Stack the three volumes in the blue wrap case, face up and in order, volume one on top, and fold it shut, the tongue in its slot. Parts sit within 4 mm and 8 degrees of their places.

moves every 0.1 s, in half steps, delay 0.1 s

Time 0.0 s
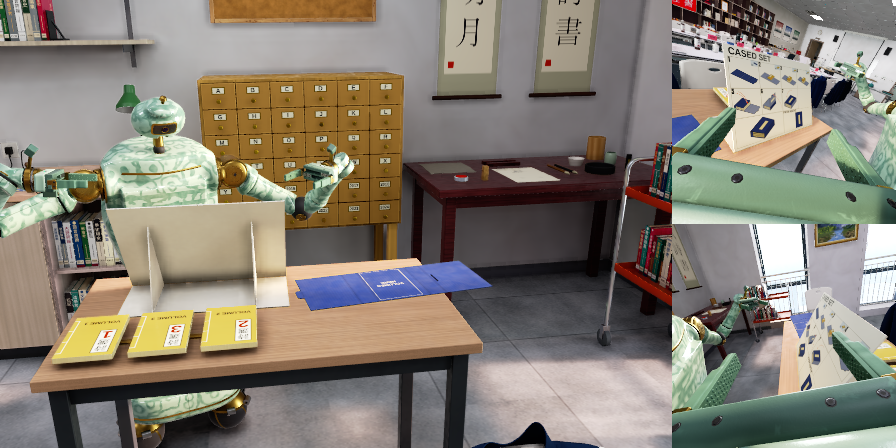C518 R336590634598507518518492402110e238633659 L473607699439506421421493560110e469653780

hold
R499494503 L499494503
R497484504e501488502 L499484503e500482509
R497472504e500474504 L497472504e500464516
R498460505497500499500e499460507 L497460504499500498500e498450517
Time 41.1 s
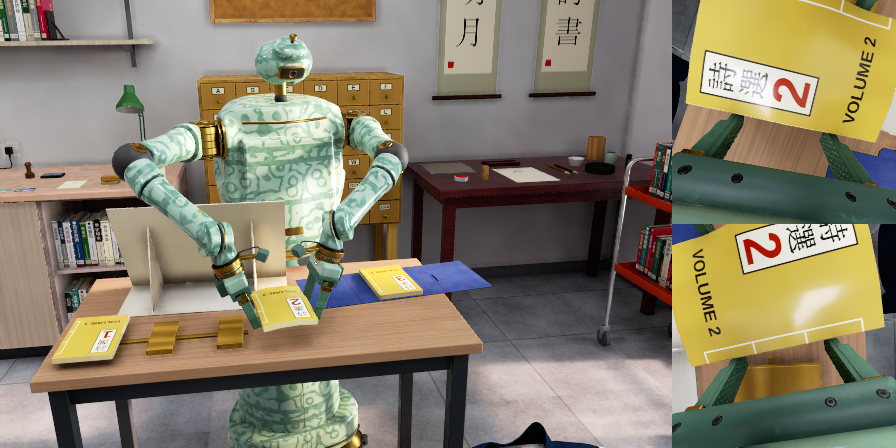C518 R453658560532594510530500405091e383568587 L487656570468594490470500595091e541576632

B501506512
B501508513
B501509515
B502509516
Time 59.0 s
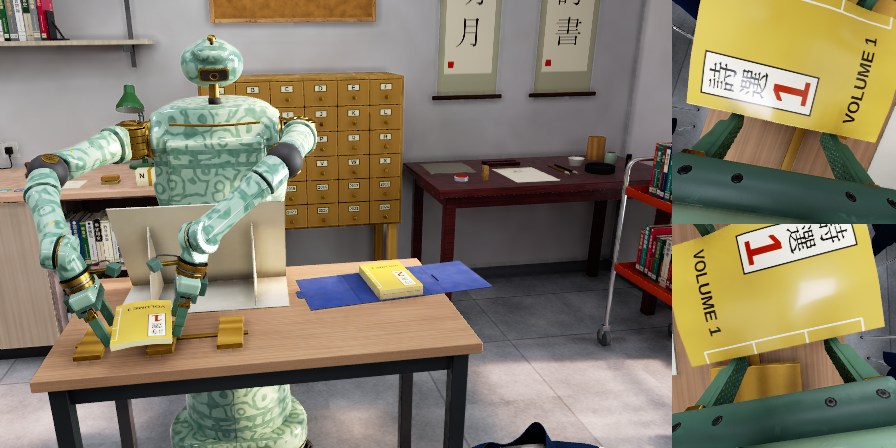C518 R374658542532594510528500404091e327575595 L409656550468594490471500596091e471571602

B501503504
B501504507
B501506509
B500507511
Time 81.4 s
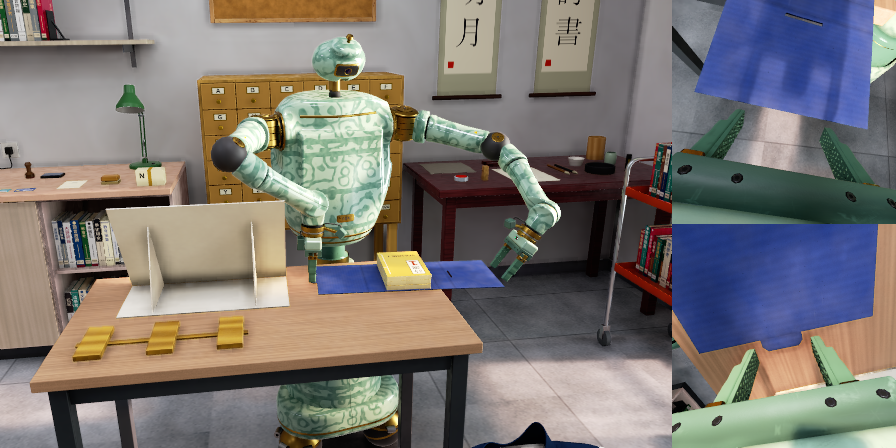C518 R483668644495600499508500400063e434570619 L625670655443582496492500600091e631583711

R500510500 L487520500
R500506500 L486512499
L486508499
R498500501 L488504500
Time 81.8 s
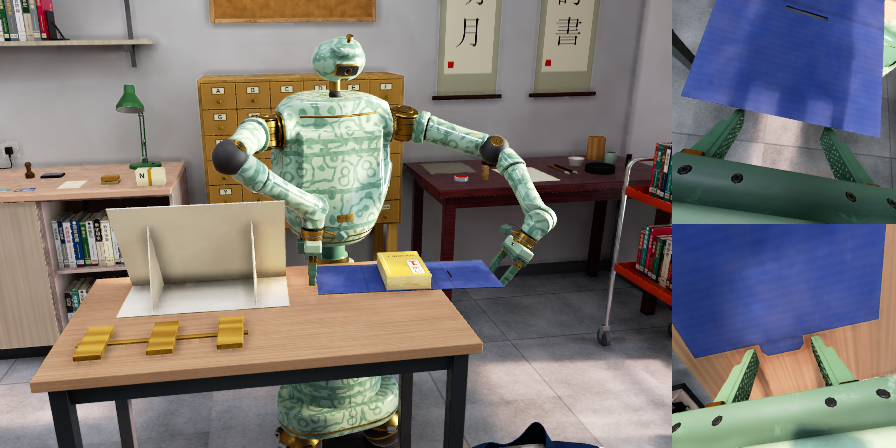C518 R483670644495600499508500400063e434571619 L622675655443582495492500600091e630586710

hold
L498498501
hold
hold
R500502500
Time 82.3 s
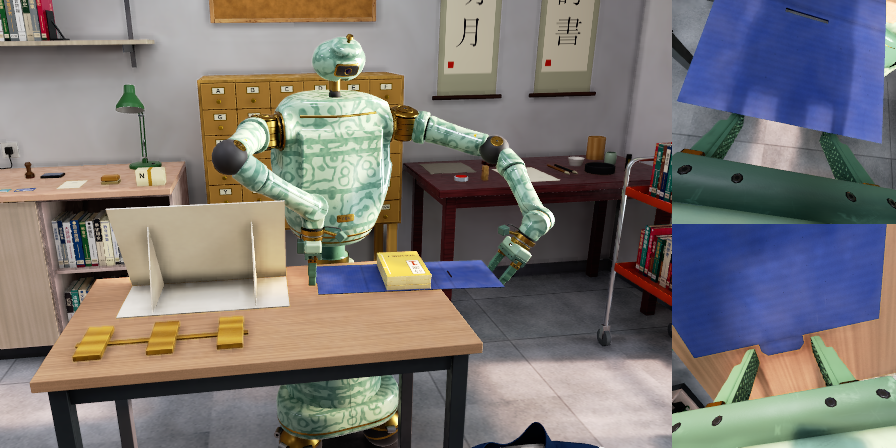C518 R483670644495600499508500400063e434571619 L621675655443582495492500600091e630586711

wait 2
R500502500501500502487
R500500500501500502484
hold
L498500501
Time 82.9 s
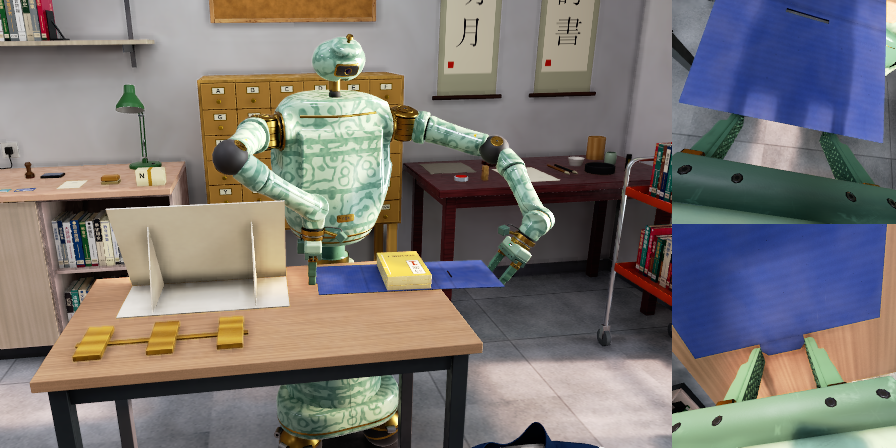C518 R483670644494600499508499400049e435571619 L621675655443582495492500600091e630586711

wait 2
R499498503500500509500
R500498504500500521500
R501496502498498530500
R503496501498498538500
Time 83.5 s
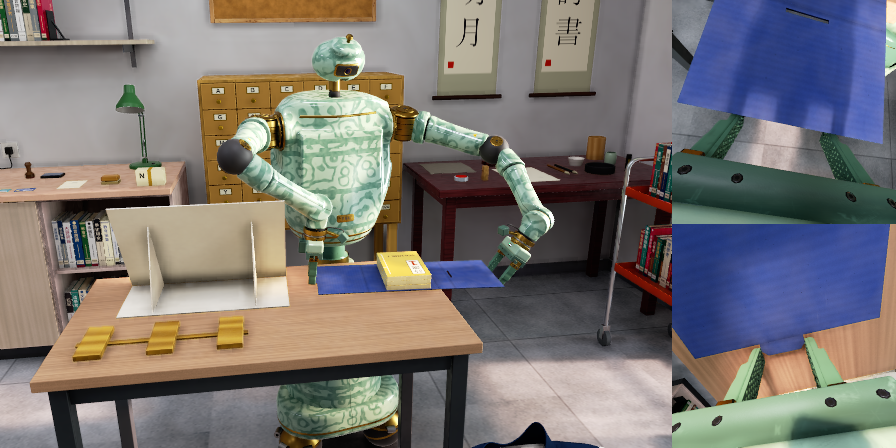C518 R483670644487599499507500400049e439571619 L621675655443582495492500600091e630586711

R503496501497498540500
R501496502497500540500
R501496502497498540500
R500496500497498540500
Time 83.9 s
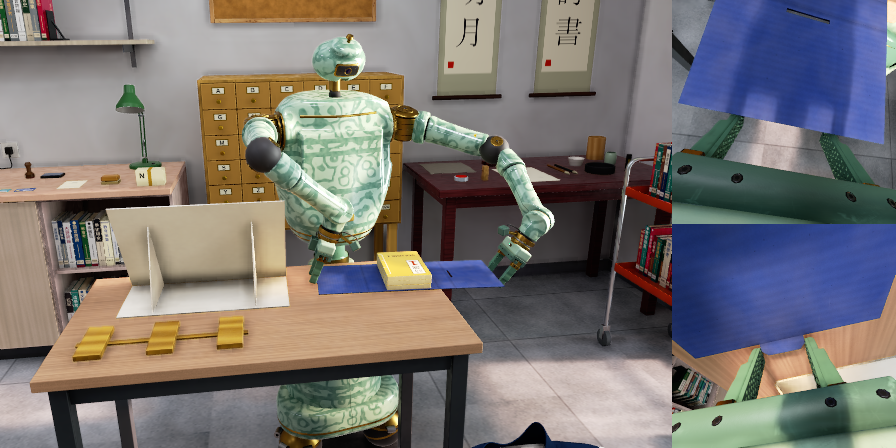C518 R483669644457590497507500400049e463571620 L621675655443582495492500600091e630586711

R503496501496498539500
R503496501495500537500e570522528
R503498501497500531500e552530524
R503498501498500526500
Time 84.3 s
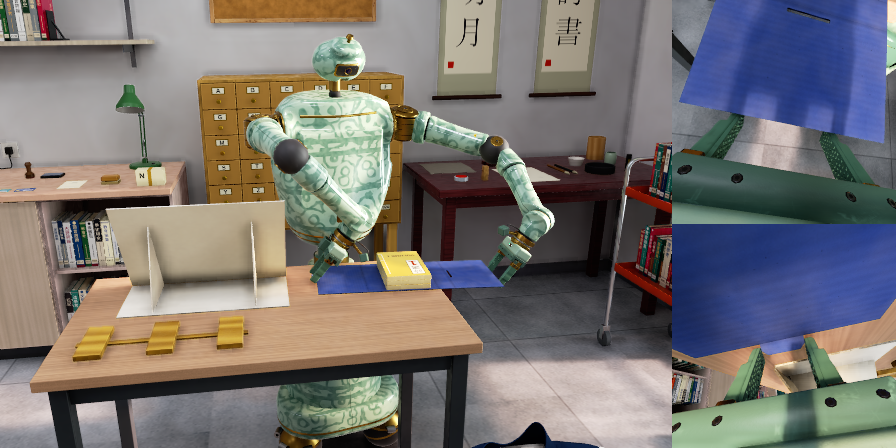C518 R484668644436576495508500400049e475573624 L621675655443582495492500600091e630586711

R503498501499498514500
R500500500
hold
hold
